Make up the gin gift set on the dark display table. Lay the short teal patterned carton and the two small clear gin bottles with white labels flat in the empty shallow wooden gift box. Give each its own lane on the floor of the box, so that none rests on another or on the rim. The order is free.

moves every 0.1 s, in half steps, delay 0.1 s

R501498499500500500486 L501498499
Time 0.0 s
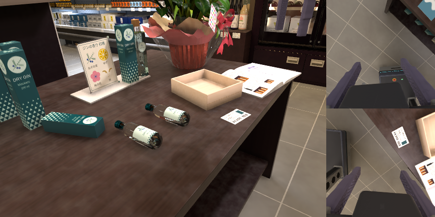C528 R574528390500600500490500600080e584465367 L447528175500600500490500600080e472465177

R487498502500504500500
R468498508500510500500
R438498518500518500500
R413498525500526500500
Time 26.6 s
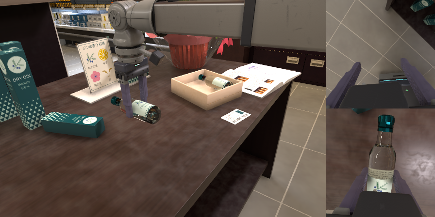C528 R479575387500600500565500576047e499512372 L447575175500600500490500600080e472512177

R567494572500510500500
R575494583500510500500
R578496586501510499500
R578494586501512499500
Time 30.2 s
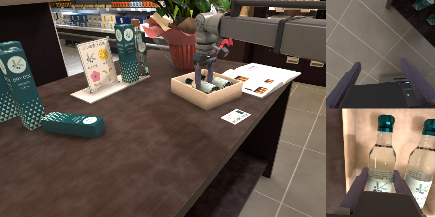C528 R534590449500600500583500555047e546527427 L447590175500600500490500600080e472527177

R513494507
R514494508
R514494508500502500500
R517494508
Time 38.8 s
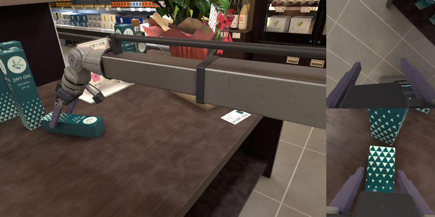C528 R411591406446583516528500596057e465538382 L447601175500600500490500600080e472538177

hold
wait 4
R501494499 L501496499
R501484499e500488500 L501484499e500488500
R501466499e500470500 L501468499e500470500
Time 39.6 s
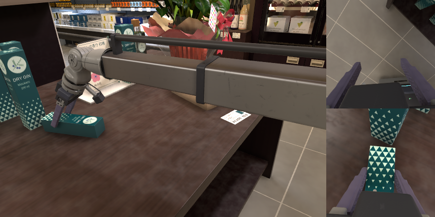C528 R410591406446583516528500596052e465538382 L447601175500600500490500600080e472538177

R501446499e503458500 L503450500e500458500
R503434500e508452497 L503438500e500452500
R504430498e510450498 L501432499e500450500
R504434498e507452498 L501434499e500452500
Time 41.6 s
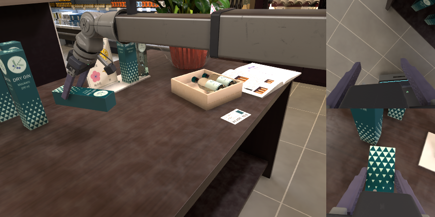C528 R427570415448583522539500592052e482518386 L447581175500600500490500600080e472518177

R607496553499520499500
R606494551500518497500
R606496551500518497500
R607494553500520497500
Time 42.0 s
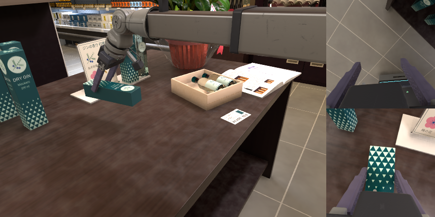C528 R448570425451583528550500586052e500518391 L447581175500600500490500600080e472518177

R609494551499520499500
R607494550499520499500
R607494550499520499500
R606496551500520497500 L501498499
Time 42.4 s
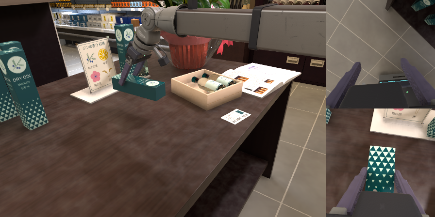C528 R469570436456583535562500579052e516518396 L447581175500600500490500600080e472518177

R606496551500518497500
R604496550499518499500
R606494549499520499500
R607494550499520499500
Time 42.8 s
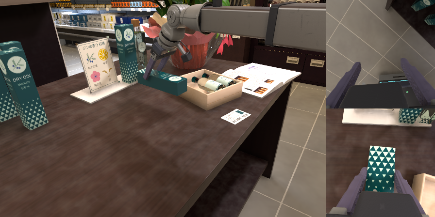C528 R490570446461583540571500570052e532518402 L447581175500600500490500600080e472518177

R607494550499520499500
R600496549499518499500
R590496542500518497500
R571496532500514497500
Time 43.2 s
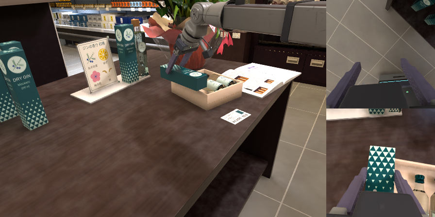C528 R510570457466583545580500560052e546518407 L447581175500600500490500600080e472518177

R553494523499510499500
R533494512
R516494504499502499500
hold
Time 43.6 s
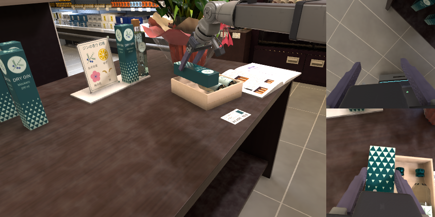C528 R520570461469583547583500555052e552518410 L447581175500600500490500600080e472518177

hold
hold
R499496499
hold
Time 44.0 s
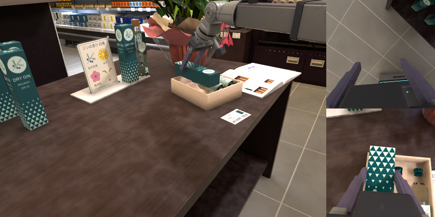C528 R520570461469583547583500555052e551518410 L447581175500600500490500600080e472518177

R499494499
R499494499
hold
hold
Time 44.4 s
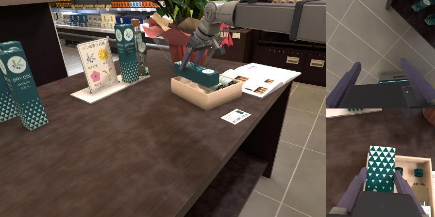C528 R519570461469583547583500555052e551518410 L447581175500600500490500600080e472518177

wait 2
R501506496e500510500 L501508499e500510500
R500522497e500528500 L501526499e500528500
R501540499e499542501 L501544499e500542500
R501546499e500548500 L501550499e500548500
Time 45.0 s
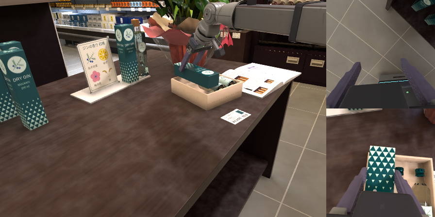C528 R519573461469583547583500555052e551522410 L447584175500600500490500600080e472522177

R503540497e501546499 L501544499e500546500
R503526497e501532499 L500530497e500532500
R501508499
hold
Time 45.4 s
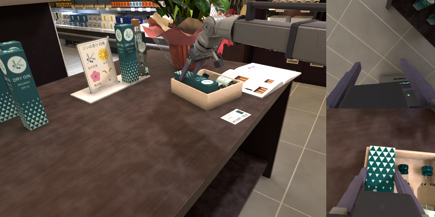C528 R519581461469583547583500555052e551529410 L447592175500600500490500600080e472529177

hold
L501498499
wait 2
R503494497
R506494500
R511494503
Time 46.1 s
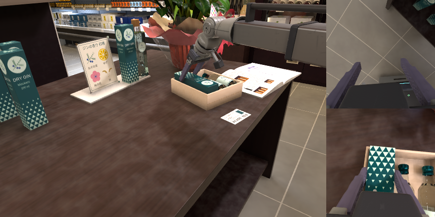C528 R519581462469583547583500555052e551529410 L447592175500600500490500600080e472529177

R514496505
R514496505
R513496504
R511494503
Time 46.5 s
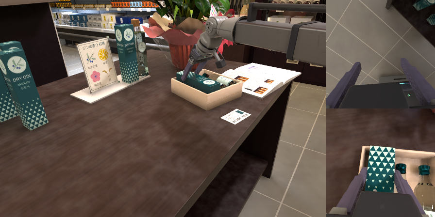C528 R522581463469583547583500555052e553529411 L447592175500600500490500600080e472529177

R507494501
hold
R498496496
hold
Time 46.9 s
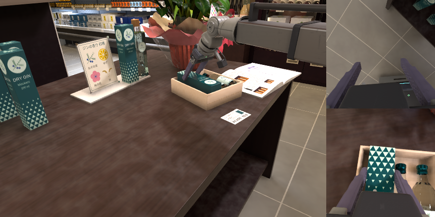C528 R522581463469583547584500555052e553529411 L447592175500600500490500600080e472529177

hold
hold
R500498497 L501502499
R500508497e500514500 L501512499e500514500
R501520499e501526499 L501524499e500526500
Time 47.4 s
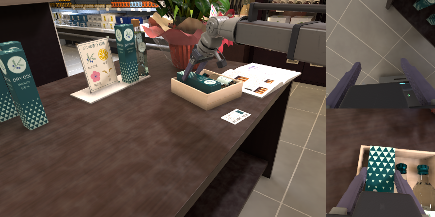C528 R522582463469583547583500555052e553530411 L447592175500600500490500600080e472530177

R501524499e501530499 L500528500e500530500
R501514499e500520500 L499518499e500520500
Re500506500 Le500506500
R501494496500502500500
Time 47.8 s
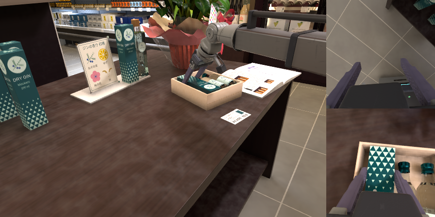C528 R522586463469583547583500555052e553533412 L447596175500600500490500600080e472533178

hold
L501500499
R501496499
R500498500500500500510
R501498499500500500504
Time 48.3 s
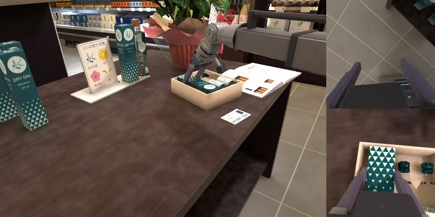C528 R522586463470583547584500554052e553533411 L447596175500600500490500600080e472533178

hold
hold
R501498499
hold
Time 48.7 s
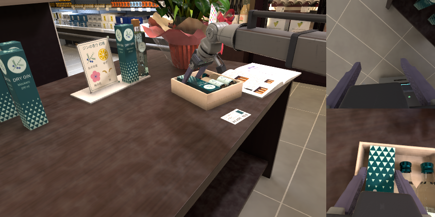C528 R522586463470583547584500554056e553533411 L447596175500600500490500600080e472533178

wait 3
R501494499 L501496499
R501482499e501484501 L501482499e500484500
R501464499e501468501 L501464499e500468500
R500446500e501454499 L501448499e500454500
R501440499e503450497 L501442499e500450500
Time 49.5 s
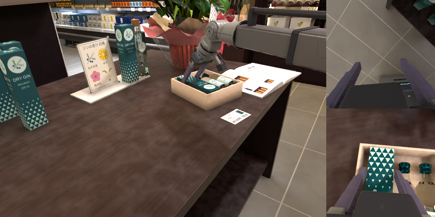C528 R522581463470583547584500554056e553528411 L447592175500600500490500600080e472528178

R500444497e501452499 L500444497e500452500
R500454497e500454503 L500454497e500454500
R499472499e499472504 L501470499e500472500
hold
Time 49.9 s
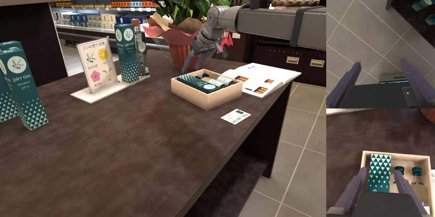C528 R522572463470583547584500554056e553519411 L447582175500600500490500600080e472519177

L500498500
R501498499500500500500
hold
hold
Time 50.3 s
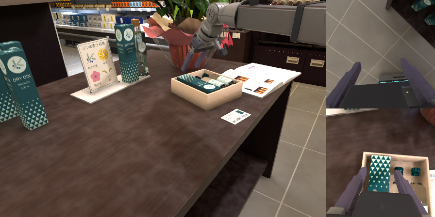C528 R522572463470583547584500555056e553519411 L447582175500600500490500600080e472519178

R511498480500500500522
R523498458
R538496428
R549496408
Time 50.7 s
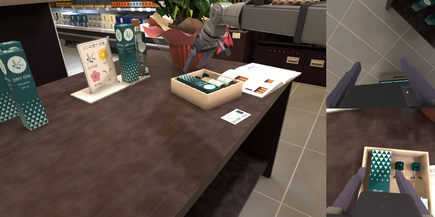C528 R526572456470583547584500554069e556519404 L447582175500600500490500600080e472519178

R556496393
R557496391
R553498401
R546498414
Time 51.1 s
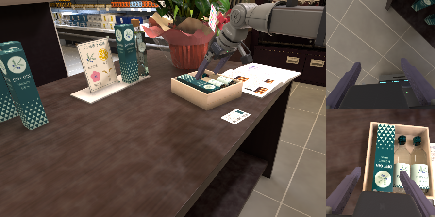C528 R537571435470583547584500554078e567519384 L447582175500600500490500600080e472519178

R535498434
R524498454
R512498476
hold
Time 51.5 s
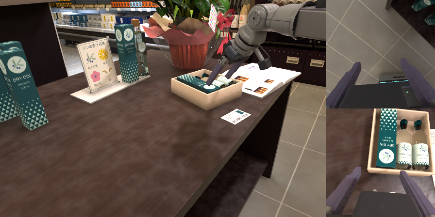C528 R542571425470583547584500554078e573519374 L447582175500600500490500600080e472519178

hold
hold
R500498500
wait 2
R499498499
hold
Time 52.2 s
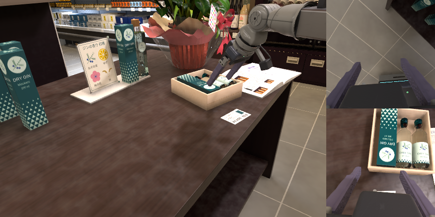C528 R542572425470583547584500554078e573519374 L447582175500600500490500600080e472519178

hold
hold
hold
hold
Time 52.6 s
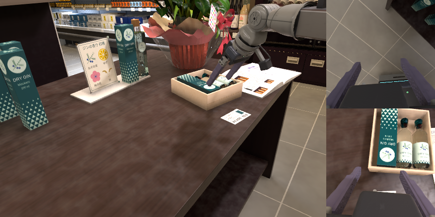C528 R542572425470583547584500554078e572519374 L447582175500600500490500600080e472519178

hold
hold
hold
hold
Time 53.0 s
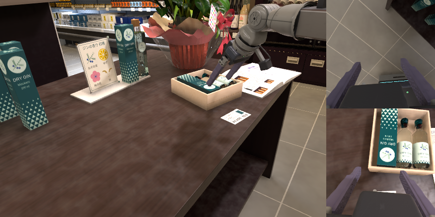C528 R542572425470583547584500555078e572519374 L447582175500600500490500600080e472519178

done
